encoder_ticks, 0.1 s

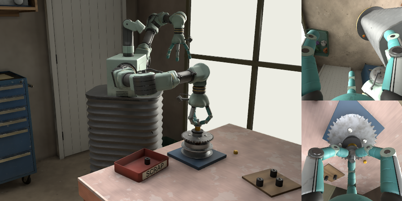R joints 103 65 -96 111 -121 114 134, 435 -355 167, 0 0 -100, 57 82 0, 18, tips 0 -17 132, 15 9 133, -15 8 132. L joints -8 136 44 121 -71 107 -72, 291 248 398, 0 0 -100, 0 -100 0, 142, tips 0 82 147, 71 -41 147, -71 -41 147. Torso joints 316. Base. Camera 442 -1701 636, -16 95 -26, 99 17 0
3215,2786,954,3316,675,3341,3569,18,0,-17,132,15,9,133,-15,8,132,1953,3590,2554,3421,1245,3263,1230,142,0,82,147,71,-41,147,-71,-41,147,316,0,0,2048

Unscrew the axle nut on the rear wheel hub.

3210,2784,962,3314,672,3346,3617,13,0,-13,132,15,10,133,-11,6,132,1953,3590,2554,3421,1245,3263,1229,142,0,82,147,71,-41,147,-71,-41,147,316,0,0,2048
